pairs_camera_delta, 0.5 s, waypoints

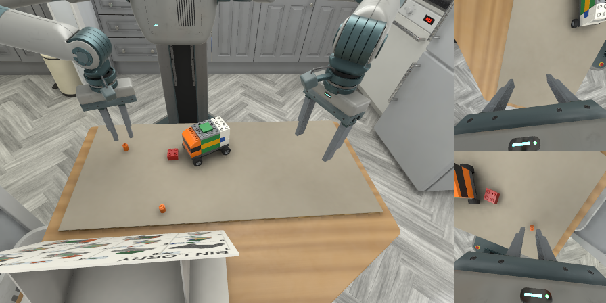R -309 -51 726, -4 67 74, -92 25 -28, 30. L 219 -23 623, -5 67 74, -50 -66 56, 90. Base. Camera 594, 5 -67 -74

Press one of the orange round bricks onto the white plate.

R: position x=-7 y=+14 z=+15 rotation rx=+0.0 ry=+0.1 rz=+0.5 | L: position x=+0 y=+0 z=+0 rotation rx=+0.1 ry=+0.0 rz=+0.0
